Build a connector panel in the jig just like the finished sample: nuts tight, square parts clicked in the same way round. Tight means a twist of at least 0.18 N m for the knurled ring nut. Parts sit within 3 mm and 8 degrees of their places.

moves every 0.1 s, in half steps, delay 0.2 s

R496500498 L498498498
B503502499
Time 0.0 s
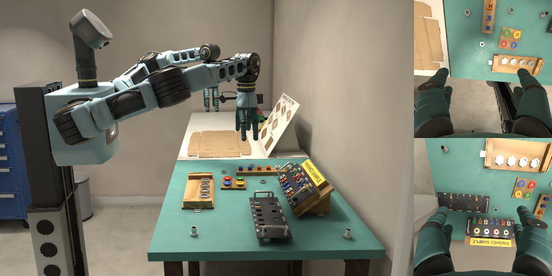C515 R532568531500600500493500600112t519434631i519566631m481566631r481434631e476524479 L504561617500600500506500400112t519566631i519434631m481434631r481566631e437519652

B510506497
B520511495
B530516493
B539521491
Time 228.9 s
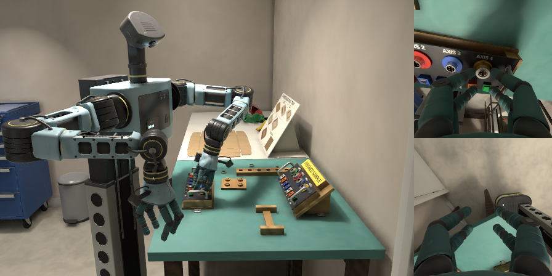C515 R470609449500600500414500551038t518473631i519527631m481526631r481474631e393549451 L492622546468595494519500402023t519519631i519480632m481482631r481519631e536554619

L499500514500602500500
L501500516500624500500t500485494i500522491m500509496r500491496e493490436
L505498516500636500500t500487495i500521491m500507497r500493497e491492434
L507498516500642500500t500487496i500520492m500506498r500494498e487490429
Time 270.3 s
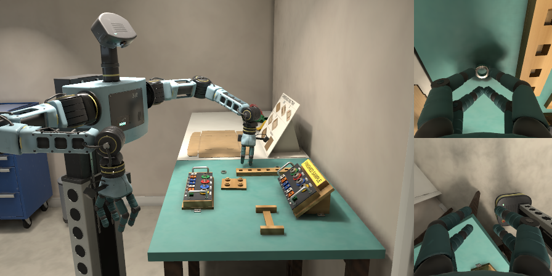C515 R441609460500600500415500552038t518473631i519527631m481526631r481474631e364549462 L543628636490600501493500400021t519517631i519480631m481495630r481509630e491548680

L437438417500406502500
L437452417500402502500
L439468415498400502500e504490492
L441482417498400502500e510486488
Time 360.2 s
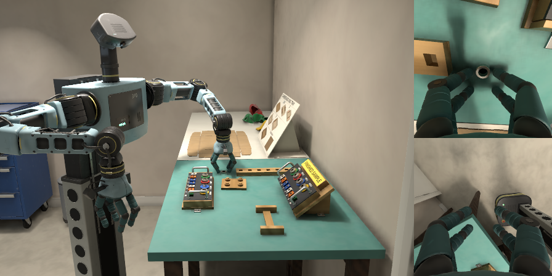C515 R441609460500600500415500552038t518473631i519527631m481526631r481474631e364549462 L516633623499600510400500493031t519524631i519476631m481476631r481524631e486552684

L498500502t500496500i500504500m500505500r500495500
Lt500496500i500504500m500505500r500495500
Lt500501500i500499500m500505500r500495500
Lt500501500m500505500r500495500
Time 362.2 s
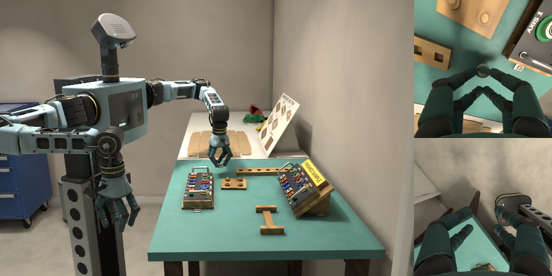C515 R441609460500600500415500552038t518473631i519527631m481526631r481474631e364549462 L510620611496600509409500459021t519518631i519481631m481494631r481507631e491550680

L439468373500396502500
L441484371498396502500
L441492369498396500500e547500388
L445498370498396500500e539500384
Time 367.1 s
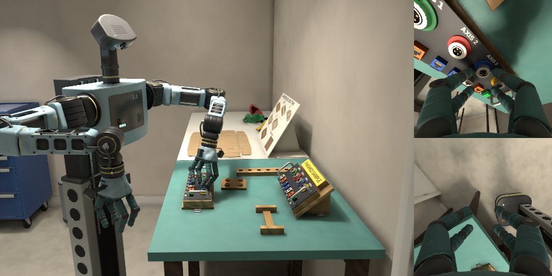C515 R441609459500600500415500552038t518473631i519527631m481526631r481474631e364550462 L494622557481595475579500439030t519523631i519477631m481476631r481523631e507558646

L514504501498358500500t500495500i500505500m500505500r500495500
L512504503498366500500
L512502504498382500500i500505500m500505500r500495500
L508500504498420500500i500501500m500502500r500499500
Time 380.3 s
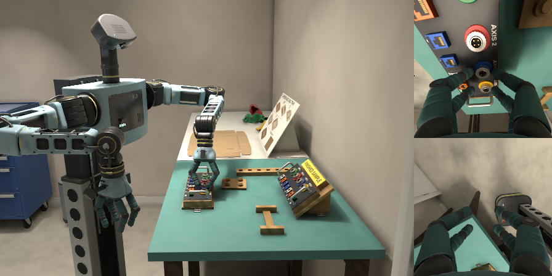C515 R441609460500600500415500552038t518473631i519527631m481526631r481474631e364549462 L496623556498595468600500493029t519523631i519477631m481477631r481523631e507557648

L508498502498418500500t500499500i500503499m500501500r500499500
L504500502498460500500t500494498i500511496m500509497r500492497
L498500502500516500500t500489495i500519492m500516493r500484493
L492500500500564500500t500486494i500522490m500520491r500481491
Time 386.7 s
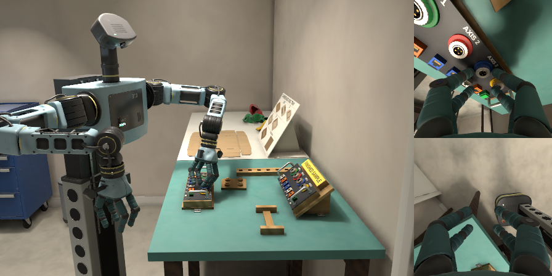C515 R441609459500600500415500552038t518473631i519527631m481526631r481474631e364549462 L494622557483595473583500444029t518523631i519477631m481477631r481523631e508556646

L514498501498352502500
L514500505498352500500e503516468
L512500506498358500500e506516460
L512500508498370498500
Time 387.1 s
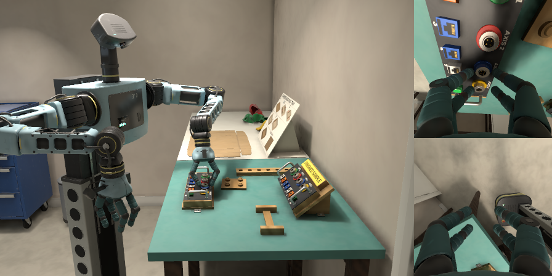C515 R441609459500600500415500552038t518473631i519527631m481526631r481474631e364549462 L497622556507595469597500523029t518523631i519477631m481477631r481523631e507557648

L508498508498398498500
L504498506498438498500
hold
L500498504500490500500
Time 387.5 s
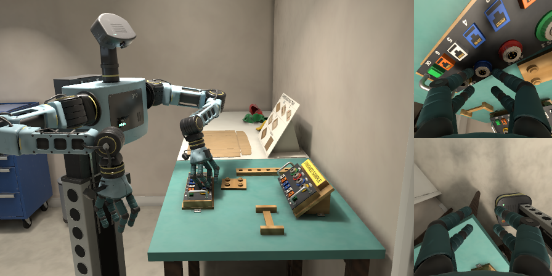C515 R441609459500600500415500552038t518473631i519527631m481526631r481474631e364549462 L499622557526595480561500579029t518523631i519477631m481477631r481523631e508560641

L500500504
hold
Lt500496500i500505500m500505500r500495500
hold
Lt500496500i500505500
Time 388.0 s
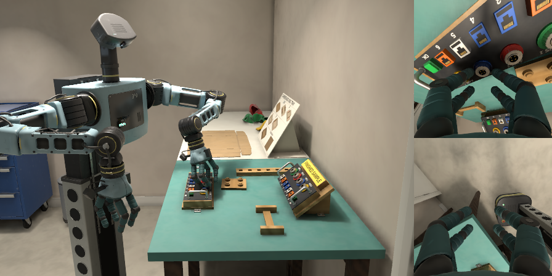C515 R441609459500600500415500552038t518473631i519527631m481526631r481474631e364549462 L499622558528595482554500584029t518523631i519477631m481477631r481523631e508560640

Lt500496500i500501500m500505500r500495500
Lt500496500m500505500r500495500
Lt500501500
Lm500505500r500495500
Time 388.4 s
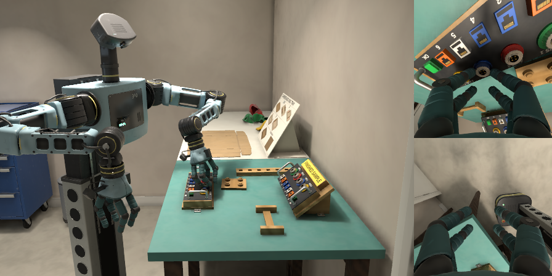C515 R441609459500600500415500552038t518473631i519527631m481526631r481474631e364549462 L499622558527595482554500584022t518519631i519480632m481482631r481518631e508560640

Lm500505500r500495500
Lm500505500
Lm500505500r500495500
Lm500505500r500495500
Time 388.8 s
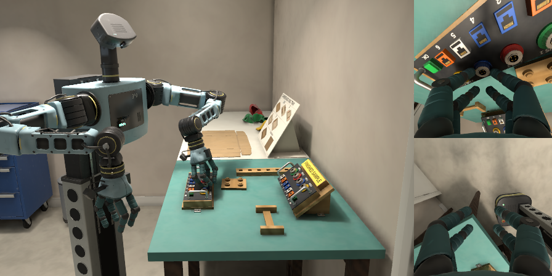C515 R441609459500600500415500552038t518473631i519527631m481526631r481474631e364549462 L499622558527595482554500584024t518519631i519480632m481487631r481512631e508560640

Lm500505500r500495500
Li500502499m500501500r500499500
Lt500490497i500517494m500513493r500487493
Lt500481492i500530486m500526483r500474483
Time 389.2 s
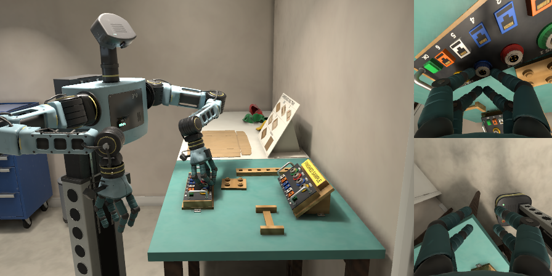C515 R441609459500600500415500552038t518473631i519527631m481526631r481474631e364549462 L499622558527595482554500584024t518520631i519480631m481493631r481507631e508560640

Lt500475487i500538477m500534474r500466474
L498498502500506500500t500477488r500468475
L496500500500532500500i500537477m500532476r500468476
L494504498500564500500t501483492i500529482
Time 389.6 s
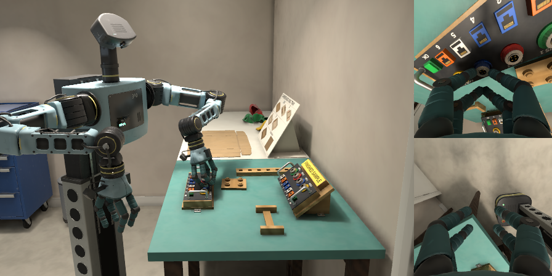C515 R441609459500600500415500552038t518473631i519527631m481526631r481474631e364549462 L499622558527594482555500584014t518513628i519484630m481495630r481505630e508560640

L492504498500598500500
L488504497500620500500
L486506499500630500500
L484506501498634500500
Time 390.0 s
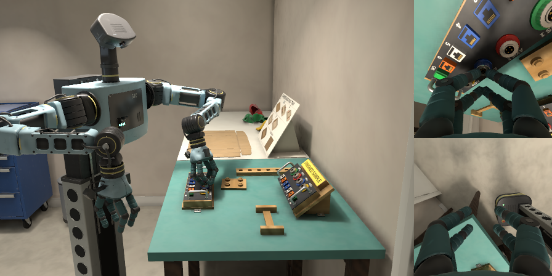C515 R441609459500600500415500552038t518473631i519527631m481526631r481474631e364549462 L498622556519595474581500559006t518511628i519489628m481495630r481505630e508559643

L484506505498636500500
L486506507498638500500
L486506509498638500500
L488506511500638500500
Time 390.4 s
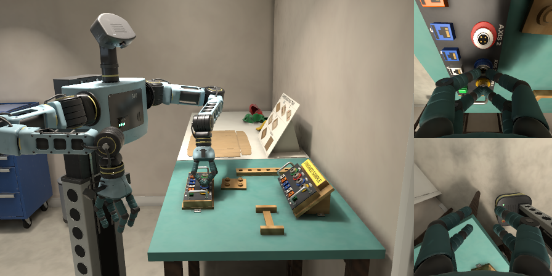C515 R441609459500600500415500552038t518473631i519527631m481526631r481474631e364549462 L495622556496595468599500488006t518511628i519489628m481495630r481505630e507557648

L489506514500638500500e508500460
L491506516500638502500e508500450
L495506518500638502500e506502444
L497506520500636502500e507498438
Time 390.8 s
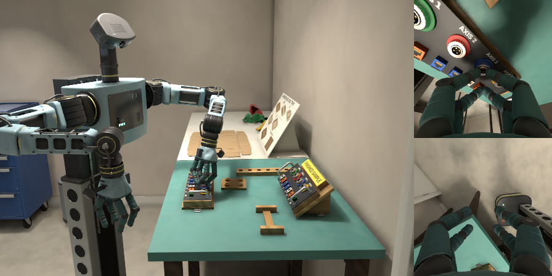C515 R440609459500600500415500552038t518473631i519527631m481526631r481474631e364549462 L493622557476595480563500422006t518511628i519489629m481495630r481505630e508557645

L499506520500636502500
L503506520500638500500
L505506518500638500500
L507506516500638500500
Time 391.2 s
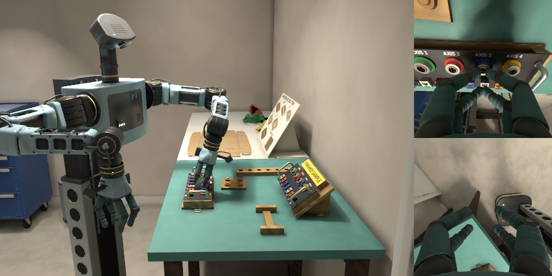C515 R441609459500600500415500552038t518473631i519527631m481526631r481474631e364549462 L492622560468595503492500400006t518512628i519489629m481495630r481505630e509556636

L511506514502638500500
L513506513502638500500
L514506511502638500500
L516506507502636500500
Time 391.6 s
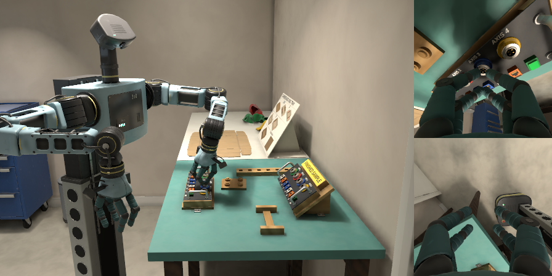C515 R441609460500600500415500552038t518473631i519527631m481526631r481474631e364549462 L493622563479595524424500434007t519512628i519489629m481495630r481505630e509555626

L514506505502626500500
L514506503502610500500
L510506502502576500500
L506506502502544500500
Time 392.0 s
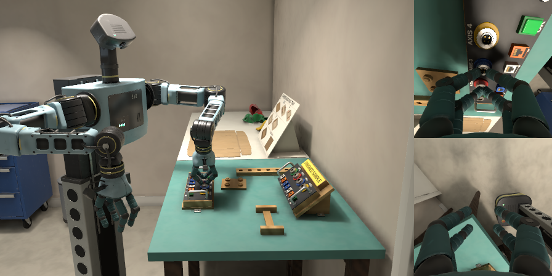C515 R441609460500600500415500552038t518473631i519527631m481526631r481474631e364549462 L496622564501595531400500502007t519512628i519489629m481495630r481505630e508553621

L502506502
hold
hold
hold
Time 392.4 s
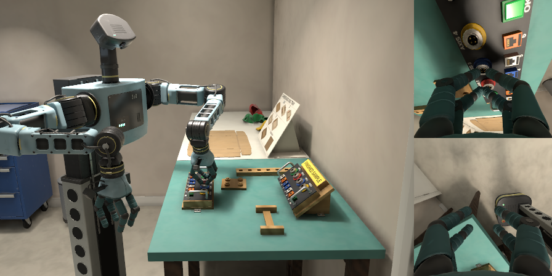C515 R441609459500600500415500552038t518473631i519527631m481526631r481474631e364549462 L497621564508595531404500527007t519512628i519488629m481495630r481505630e508552620

L502506502500510498500
L502506500500520498500
L504506500500534500500
L504506500502544500500
L504506498502544500500
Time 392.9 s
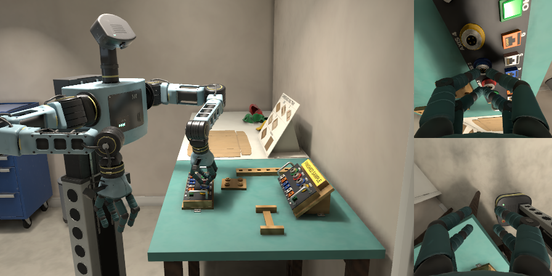C515 R441609459500600500415500552038t518473631i519527631m481526631r481474631e364549462 L497621564510595530405500531007t519512628i519488629m481495630r481505630e508551620

L504506498500538498500
L502506500500526500500
hold
hold
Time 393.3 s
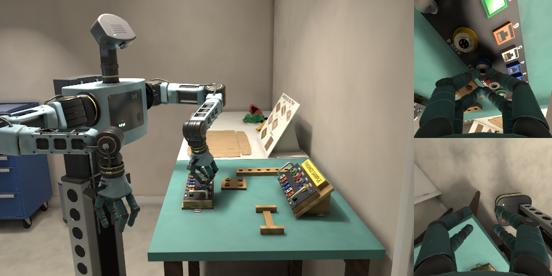C515 R441609460500600500415500552038t518473631i519527631m481526631r481474631e364549462 L498621563517595528414500551007t520512628i519488629m481495630r481505630e508550620

hold
hold
L500500502500500500500
hold
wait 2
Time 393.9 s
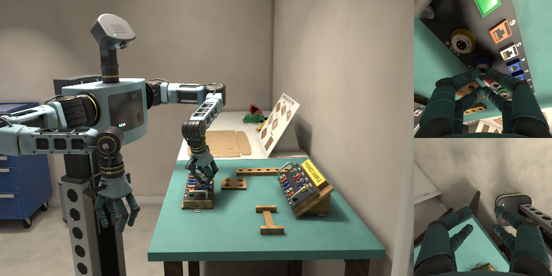C515 R441609460500600500415500552038t518473631i519527631m481526631r481474631e364549462 L498621563518595527417500555008t520512628i519488629m481495630r481505630e508550620

L500500502500500500500
hold
Lm500531476r500469476
Lm500530476r500470476
L500500502500500500500i500531480
Lm500529476r500471476
Lr500472476
Lt499482491m500528477
Lm500527477r500473477
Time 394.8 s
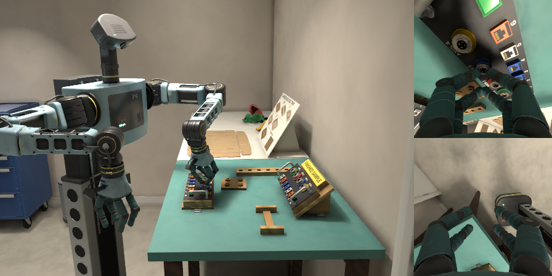C515 R441609459500600500415500552038t518473631i519527631m481526631r481474631e364549462 L498621563517595528416499554008t520512628i519488629m481495629r481505629e508550620

Lt499488495i500523487m500517486r500482486
Lt499500500i500506497m500495498r500504498
Lt499510502i500490501m500477503r500523503
Lt499513503i500487502m500475505r500526505
L498500504t499514503i500485502m500480504r500521504
Lm500491502r500509502
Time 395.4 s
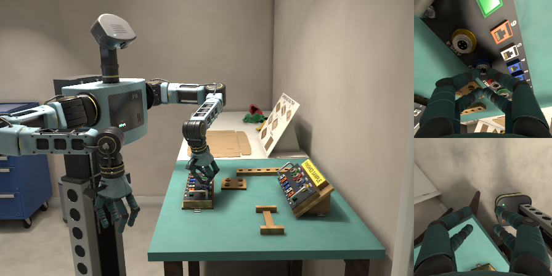C515 R441609459500600500415500552038t518473631i519527631m481526631r481474631e364549462 L498621563517595528416499554009t519513628i519488629m481490627r481509627e508550620

Lt500501500i500497500m500498500r500501500
Lm500501500
L502498508498502500500i500501500m500502500r500498500
L503494518498504500500t500506500i500494500m500495500r500505500
L508484544494504502500t500508500i500492500m500493500r500507500
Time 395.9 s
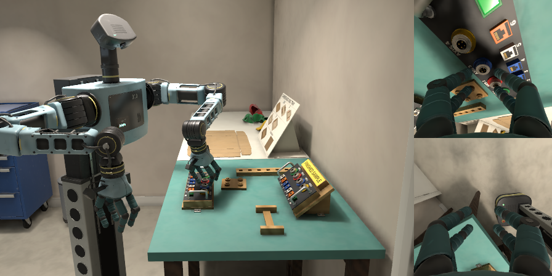C515 R441609459500600500415500552038t518473631i519527631m481526631r481474631e364549462 L498621563517595528416499555034t519525631i519475631m481472631r481528631e508550620

L515472575492504504500m500494500r500506500
L521462609490502508500
L528456637488500509500
L532454655486500511500
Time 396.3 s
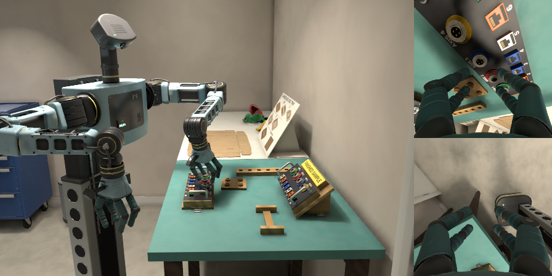C515 R441609459500600500415500552038t518473631i519527631m481526631r481474631e364549462 L500619569517595524418500557046t519531631i519469631m481467631r481533631e509548628

L533452664486500511500
L533452668486500511500m500501500r500499500
L533452668486498511500
L533454668486498511500
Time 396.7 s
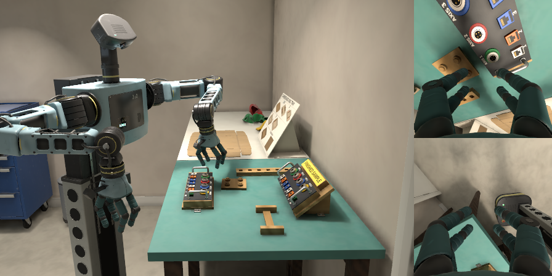C515 R441609460500600500415500552038t518473631i519527631m481526631r481474631e364549462 L505612592512598516418501557049t519533631i519467631m481466631r481534631e504545658

L531454665486500511500
L530456655488500511500
L526462639490500510500
L519470609492500508500
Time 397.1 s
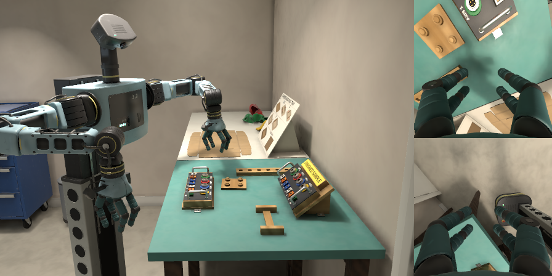C515 R441609460500600500415500552038t518473631i519527631m481526631r481474631e364549462 L510604618506600506418501557049t519533631i519467631m481467631r481533631e482547687

L515478579494500506500
L508486546e470512509
hold
hold
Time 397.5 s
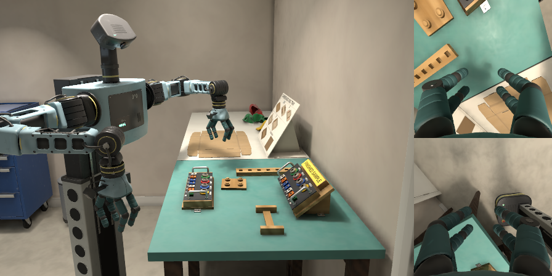C515 R441609460500600500415500552038t518473631i519527631m481526631r481474631e364549462 L514599637501600500418501557049t519533631i519467631m481467631r481533631e465550697

hold
hold
L498500502
hold
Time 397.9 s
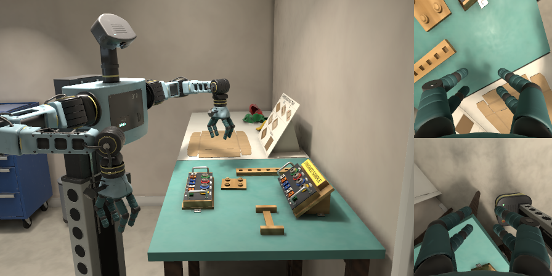C515 R441609460500600500415500552038t518473631i519527631m481526631r481474631e364549462 L514598640500600499418501557049t519533631i519467631m481467631r481533631e464551697

hold
hold
hold
hold
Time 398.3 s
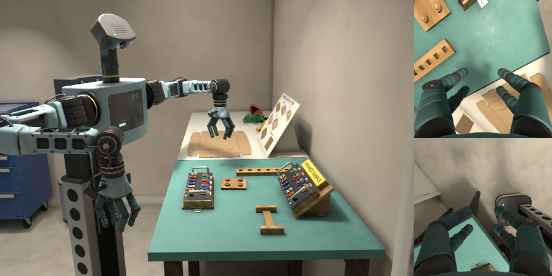C515 R441609460500600500415500552038t518473631i519527631m481526631r481474631e364549462 L514598640500600500418500557049t519533631i519467631m481467631r481533631e464551697

hold
hold
hold
hold
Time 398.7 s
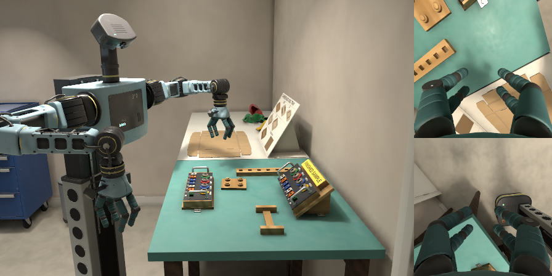C515 R441609460500600500415500552038t518473631i519527631m481526631r481474631e364549462 L514598640500600500418500557049t519533631i519467631m481467631r481533631e464551697

done
